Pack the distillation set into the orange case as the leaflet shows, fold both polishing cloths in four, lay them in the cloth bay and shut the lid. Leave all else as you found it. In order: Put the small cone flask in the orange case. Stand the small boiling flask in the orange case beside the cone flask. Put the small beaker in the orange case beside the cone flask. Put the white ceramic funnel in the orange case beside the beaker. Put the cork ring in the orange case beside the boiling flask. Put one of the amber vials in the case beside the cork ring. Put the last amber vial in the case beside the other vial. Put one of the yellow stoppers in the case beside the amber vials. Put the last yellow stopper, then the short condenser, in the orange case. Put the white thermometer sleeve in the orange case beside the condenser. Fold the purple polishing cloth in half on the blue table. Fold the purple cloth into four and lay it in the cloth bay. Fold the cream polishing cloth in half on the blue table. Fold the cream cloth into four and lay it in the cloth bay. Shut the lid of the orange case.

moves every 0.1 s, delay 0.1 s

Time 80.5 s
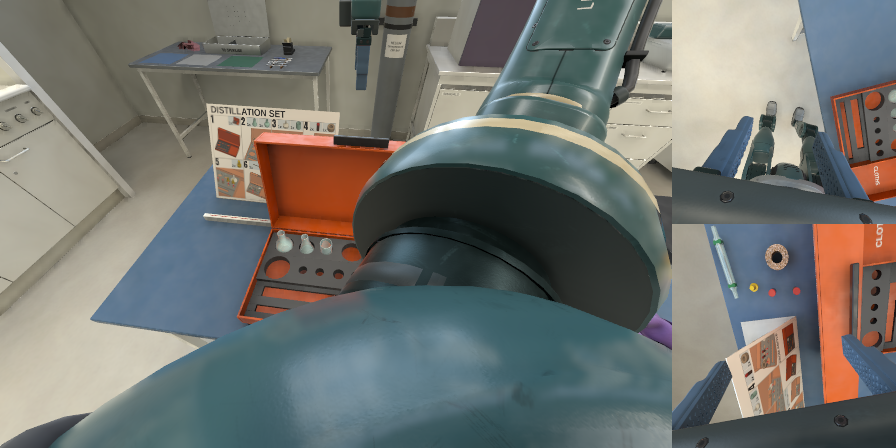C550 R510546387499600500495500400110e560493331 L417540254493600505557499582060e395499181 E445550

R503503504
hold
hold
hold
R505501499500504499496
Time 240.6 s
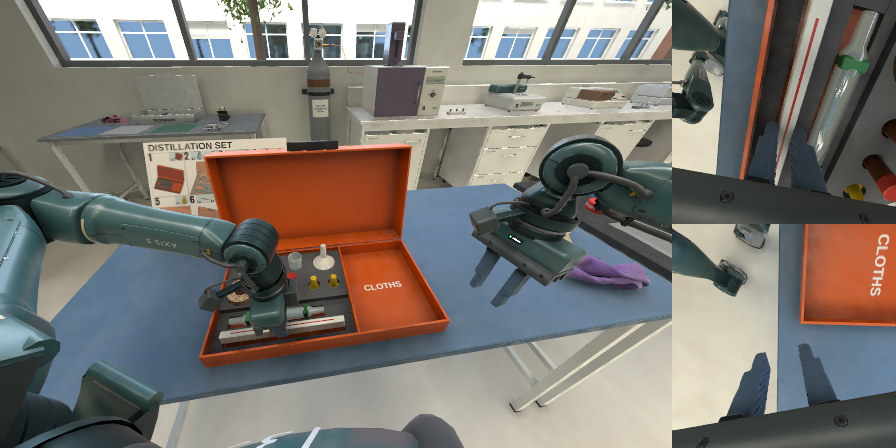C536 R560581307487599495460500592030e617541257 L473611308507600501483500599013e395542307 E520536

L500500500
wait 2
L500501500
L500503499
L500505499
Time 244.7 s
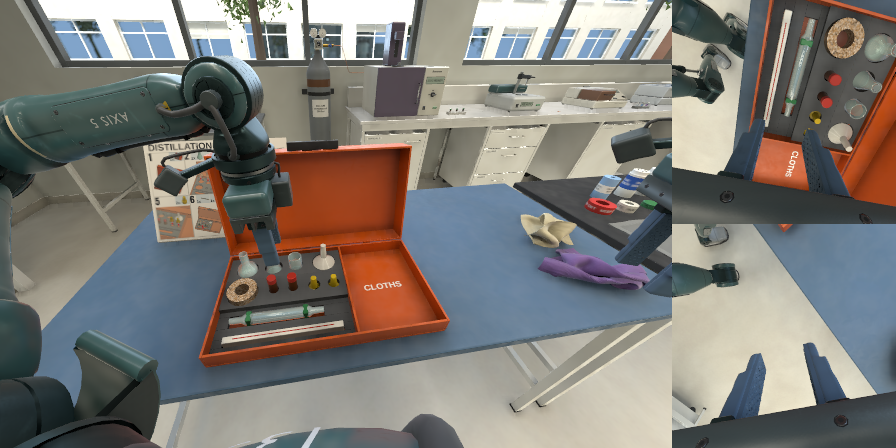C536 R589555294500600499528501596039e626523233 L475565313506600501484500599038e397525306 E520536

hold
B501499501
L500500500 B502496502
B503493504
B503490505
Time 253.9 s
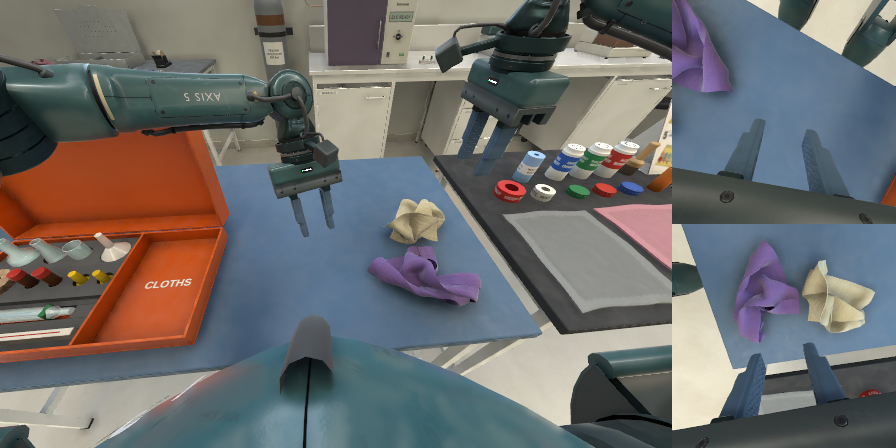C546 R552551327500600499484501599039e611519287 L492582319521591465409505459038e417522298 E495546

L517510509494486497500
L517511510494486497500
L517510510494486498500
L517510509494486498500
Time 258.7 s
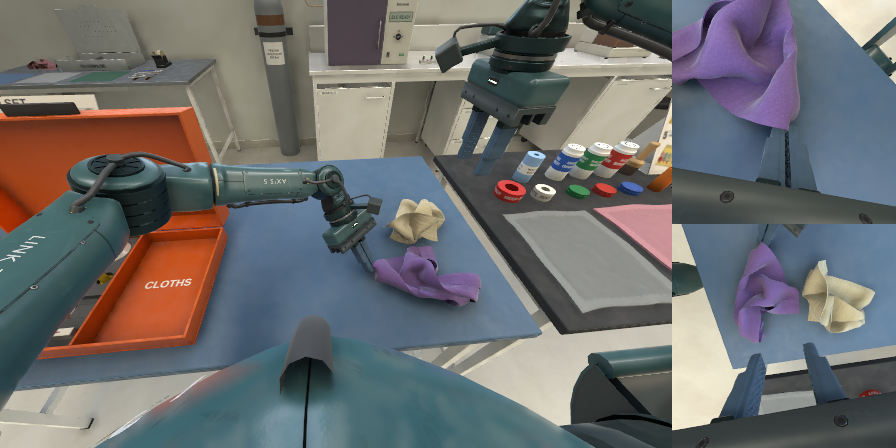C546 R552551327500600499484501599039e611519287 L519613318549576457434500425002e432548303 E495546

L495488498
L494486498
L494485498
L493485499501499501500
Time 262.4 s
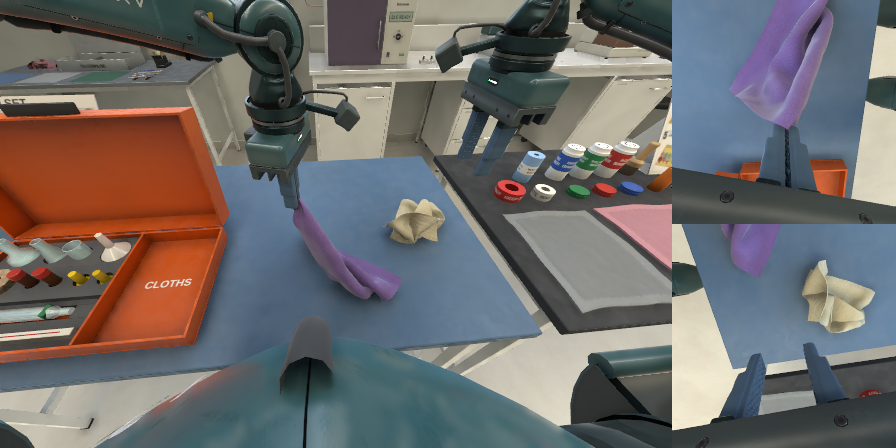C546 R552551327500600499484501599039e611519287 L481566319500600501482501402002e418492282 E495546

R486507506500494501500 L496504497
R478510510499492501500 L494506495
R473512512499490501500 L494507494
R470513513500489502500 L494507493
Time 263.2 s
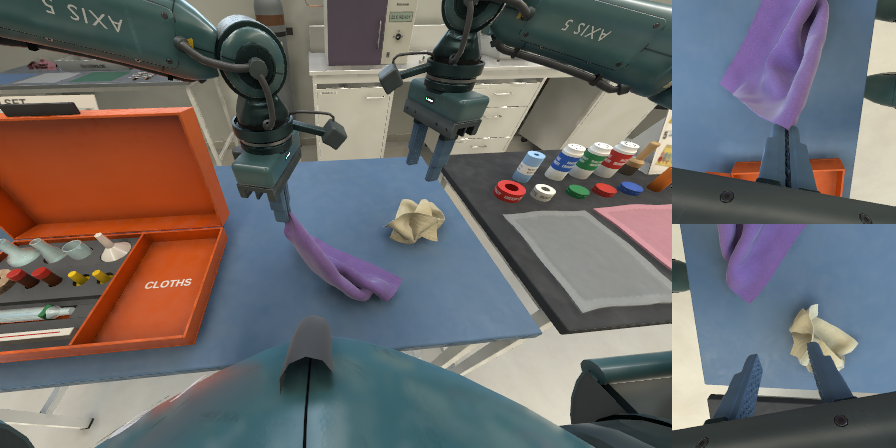C546 R534559335497600498461501592046e598521299 L477570315500600501482501402002e413493280 E495546

R470514513500489502503 L493507493
R470514513500488502500 L493507493
R471514512499488502500 L493507493
R471516511499489502500 L493507494
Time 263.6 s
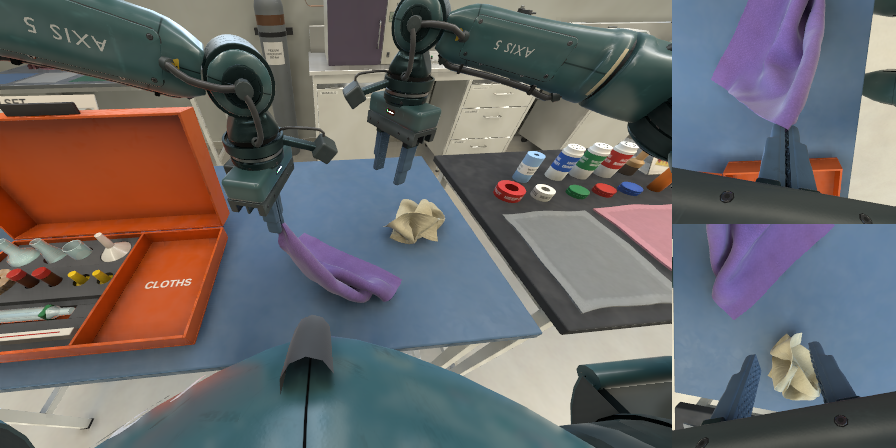C546 R521565340496600497446501584049e587523306 L474574312500600501482501402002e411493279 E495546

R472518510500489501500 L493508493499499500500
R473520508500489501500 L493508493
R474522505499490502500 L493507493
R475524504499491502500 L493507493e496498496
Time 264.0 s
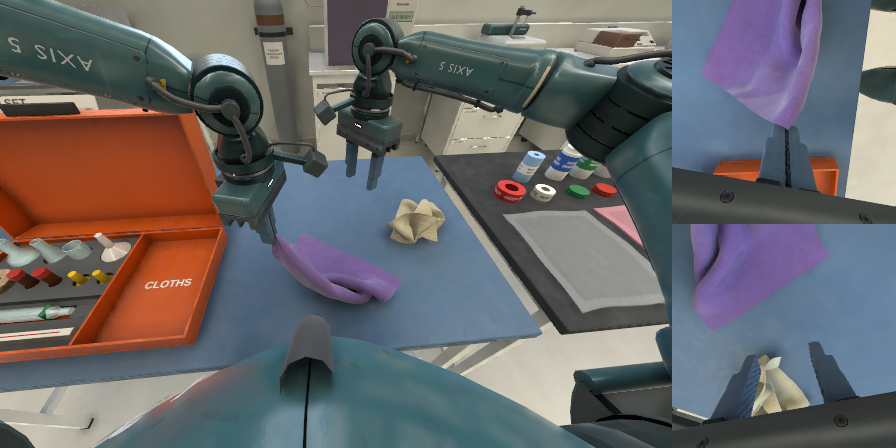C546 R509572344495600495433500574049e576526311 L471577309500600500482500402002e408494278 E495546

R475524503499491501500 L493508493
R475524503499491501500 L493508493
R475524503499491502500 L493507493
R476524503498491502500 L493507494
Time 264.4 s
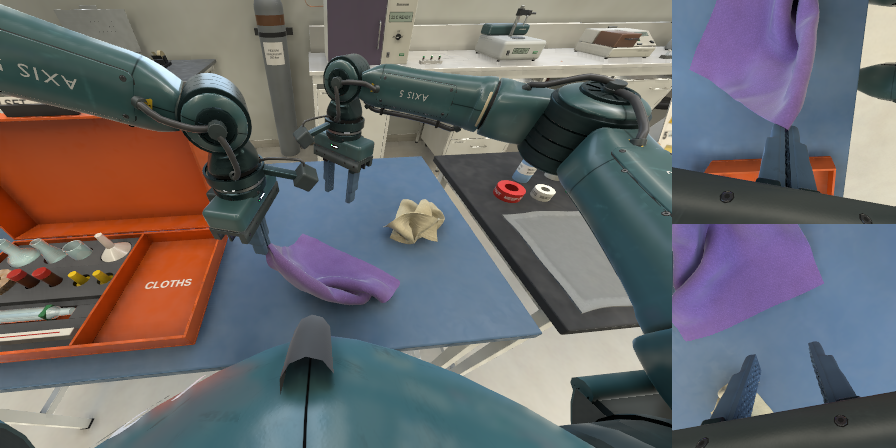C546 R498582346494599492423500564049e567532314 L468580306500600500482500402002e406494277 E495546

R477524503498491501500 L493507494
R481519502499493501500 L494506494
R487513501500495501500 L496504496
R494506501
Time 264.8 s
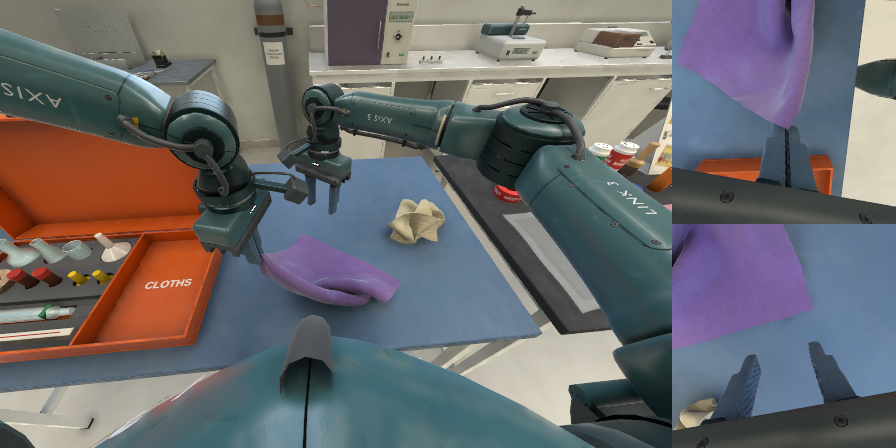C546 R488592347493599488416501554049e557538315 L466583303500600500483500402002e404494276 E495546

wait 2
R500500500
hold
R499501500
R496505498501499499500
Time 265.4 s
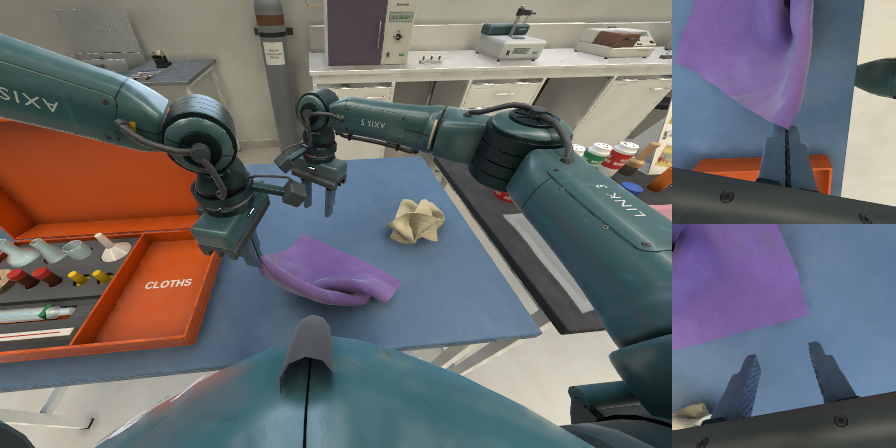C546 R487594347493599488415500552049e555539315 L465583303500600500482500402002e403495276 E495546

R493510496502498498500
R490515494504498498500
R487518493505498497497
R485521492506498497500
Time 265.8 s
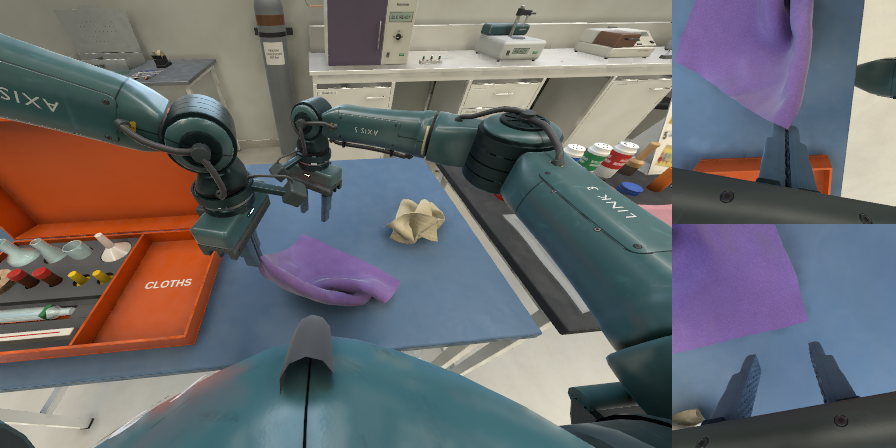C546 R484597346495599491414500551049e553540315 L465583303500600500482500402002e403495276 E495546

R485521493505498497500
R489520494504498498500
R492518496503498498500
R496516498
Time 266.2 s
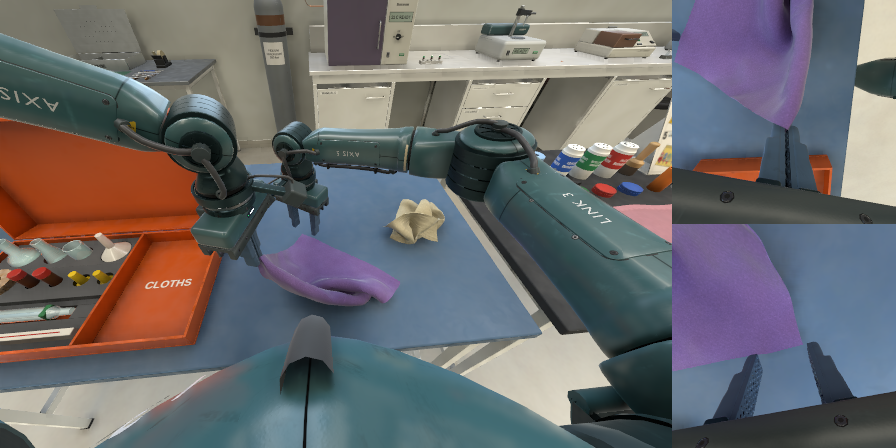C546 R478606343499600498412500548046e547543314 L465583303500600500482500402002e403495276 E495546

R499514499
R500511500
R500507500
R500504500
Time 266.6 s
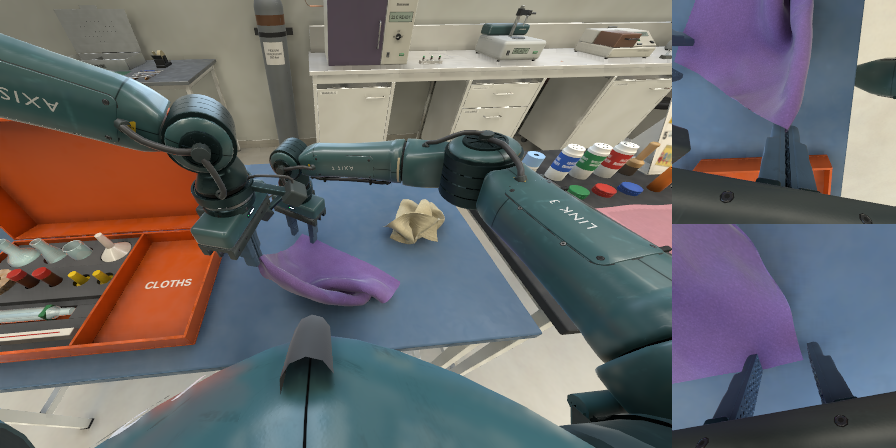C546 R477612342500600500412500547046e546546314 L465583303500600500482500402002e403495276 E495546

hold
hold
hold
R500502500
R500503501
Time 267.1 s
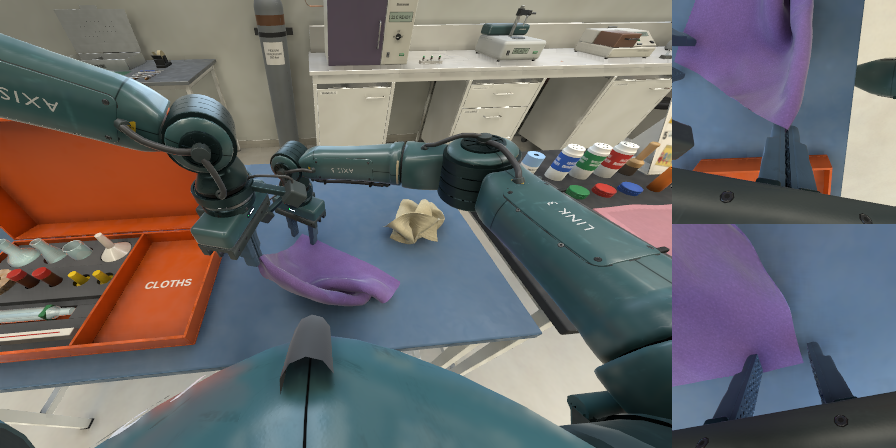C546 R477613342500600500412500547046e545546314 L465583303500600500482500402002e403495276 E495546

R500504501
R500504500
hold
hold
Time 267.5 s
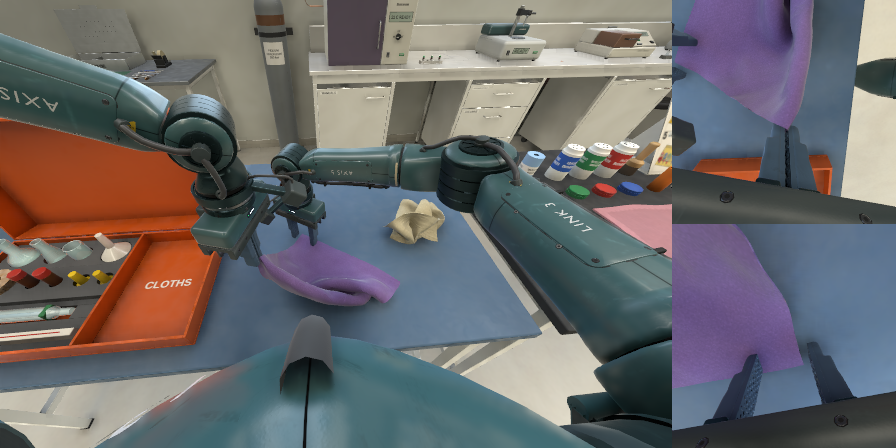C546 R477615342500600500412500547046e545547314 L465583303500600500482500402002e403495276 E495546

R500502500
R500502500500500500495
hold
hold
hold
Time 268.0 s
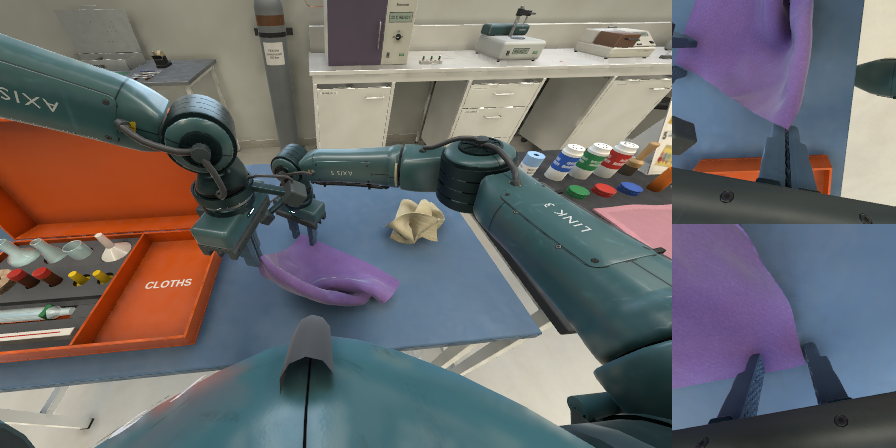C546 R477615342501600500412501547041e545547314 L465583303500600500482500402002e403495276 E495546

R500502500500500501495
hold
hold
hold
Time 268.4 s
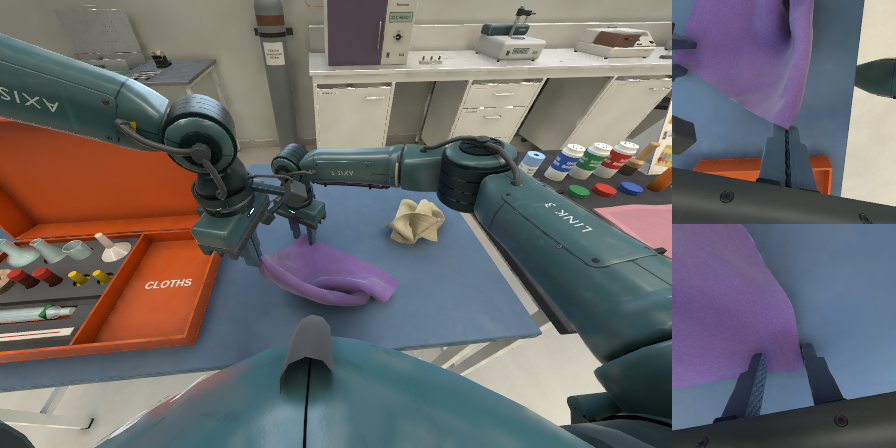C546 R477615342500600500412500547036e545547314 L465583303500600500482500402002e403495276 E495546

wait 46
R500502501500500500495
hold
hold
R500502500501500500497
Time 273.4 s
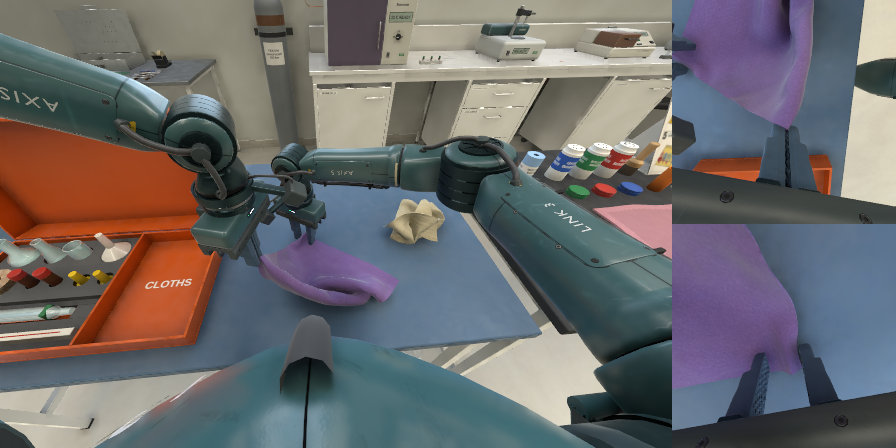C546 R477615342500600499412501547031e545547314 L465583303500600500482500402002e403495276 E495546

hold
hold
hold
R500502500500500501497
hold
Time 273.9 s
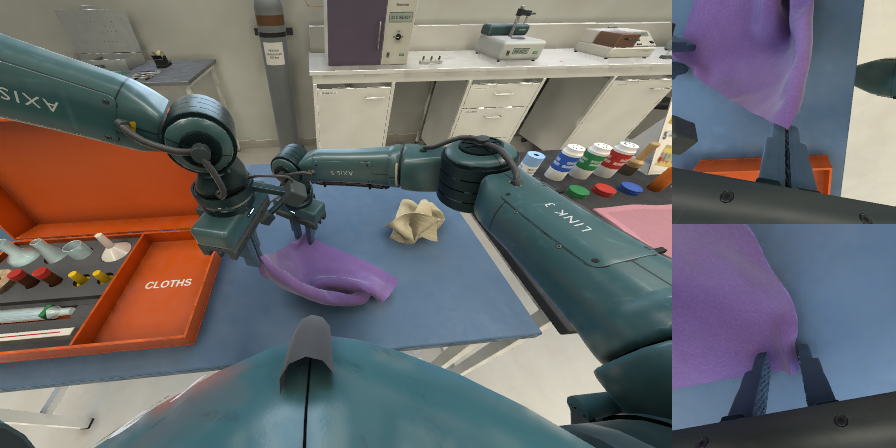C546 R477615342501600500412500547028e545547314 L465583303500600500482500402002e403495276 E495546

hold
hold
R500502500500500500495
hold
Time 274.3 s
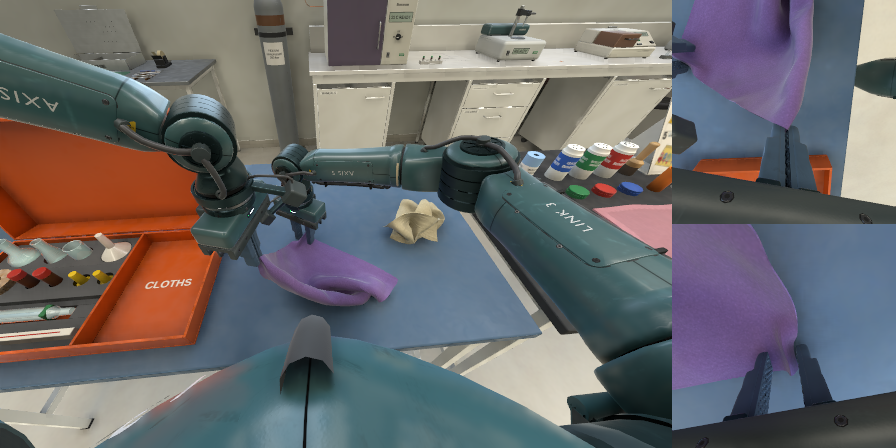C546 R477615342500600500412500547022e546547314 L465583303500600500482500402002e403495276 E495546

hold
hold
R499502500500500500495
hold
hold
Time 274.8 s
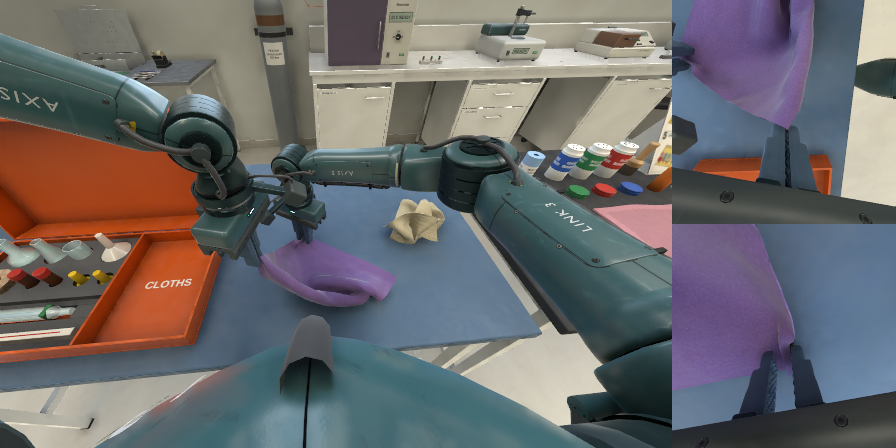C546 R477615342500600500412500547016e545547314 L465583303500600500482500402002e403495276 E495546

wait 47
R500502500500500500495
hold
hold
R500502501500500501497
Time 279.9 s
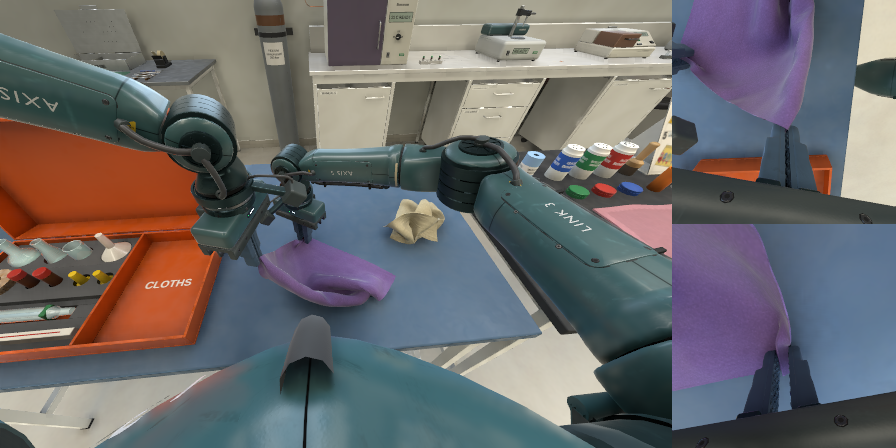C546 R477615342501600500412501547011e545547314 L465583303500600500482500402002e403495276 E495546

hold
R500502500500500500503
hold
R500502500500500500497
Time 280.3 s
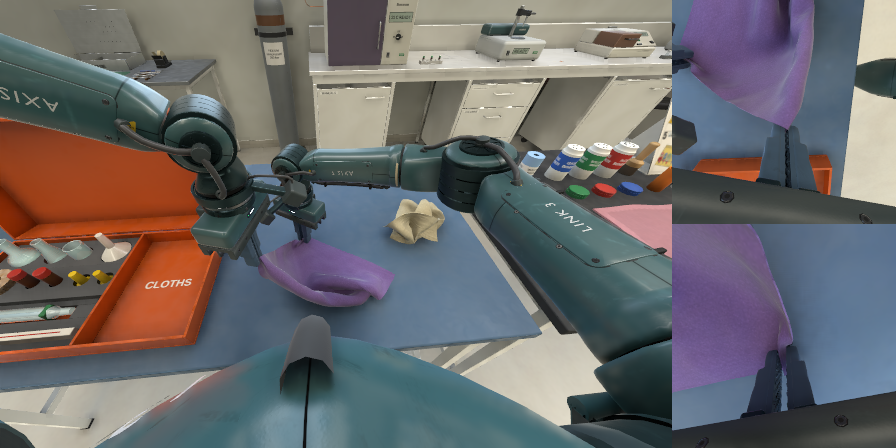C546 R477615342500600500412500547010e545547314 L465583303500600500482500402002e403495276 E495546

R501502500500500500497
hold
hold
R500503500500500500497
hold
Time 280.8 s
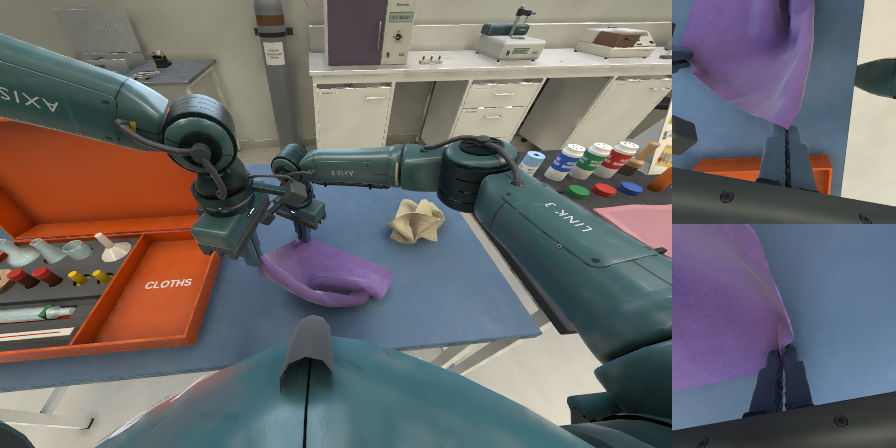C546 R477615342500600500412500547005e545547314 L465583303500600500482500402002e403495276 E495546

hold
hold
hold
R501502500500500500505
hold
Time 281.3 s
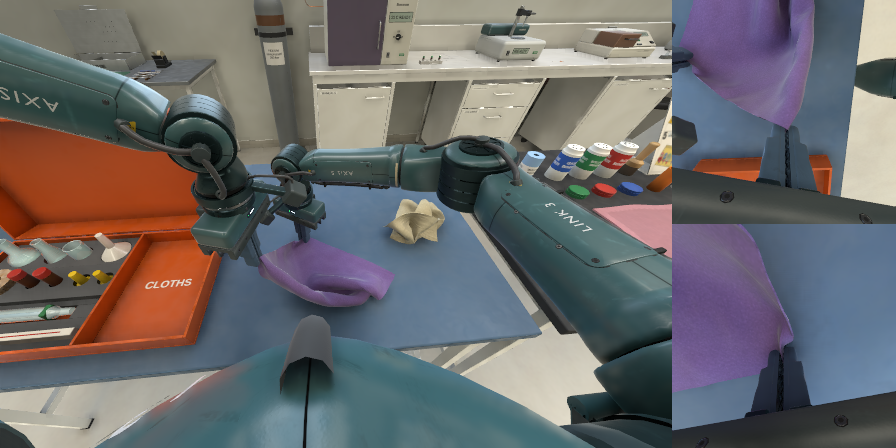C546 R477615342500600500412500547002e545547314 L465583303500600500482500402002e403495276 E495546

hold
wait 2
R502497501500501500500 L499496501
R505491501499503500500 L497492502500500501500
R507483501499504500500 L496487503501500502500
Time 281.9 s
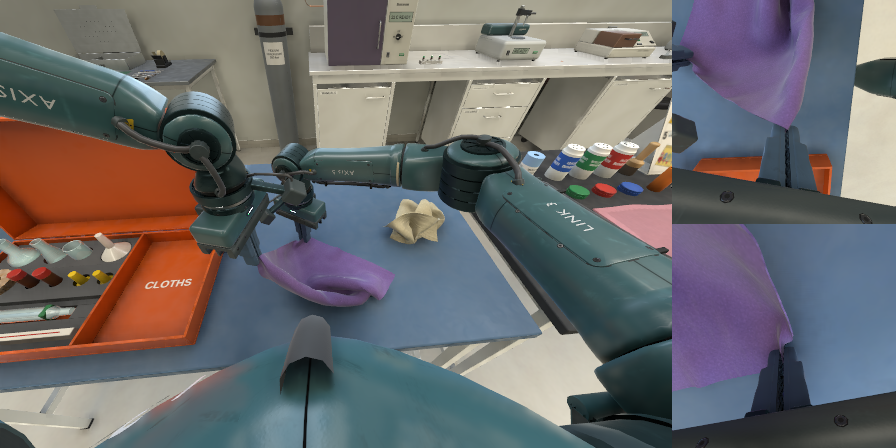C546 R478614342500600500412500548003e546547314 L465582303500600500482500402002e403494275 E495546

R508477501499505500500 L496483504501500502500
R509475501500505501500 L496482505500500502500
R510476501500505501500 L495482506500500502500
R511477501499505500500 L495483507500500502500
